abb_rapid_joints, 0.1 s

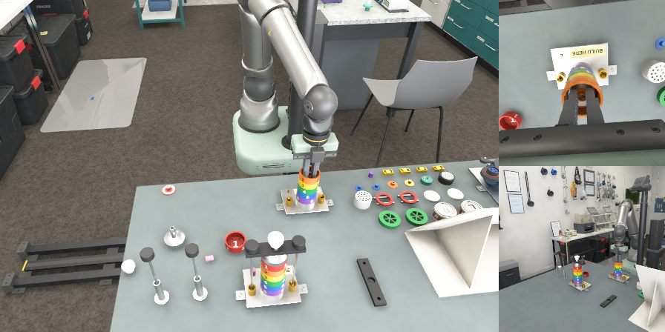R joints -66 19 41 109 -14 58 24, -44 445 132, 0 -1 -100, -100 0 0, 11. Torso joints 437. Camera 188 1133 789, -7 -74 -66, -100 10 0
MoveAbsJ [-66.4,18.7,41.0,109.1,-14.4,57.8,23.9], vmax, fine, tool0;
g_MoveTo 10.8;
Set_torso [437.2];

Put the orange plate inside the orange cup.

g_MoveTo 20.8;
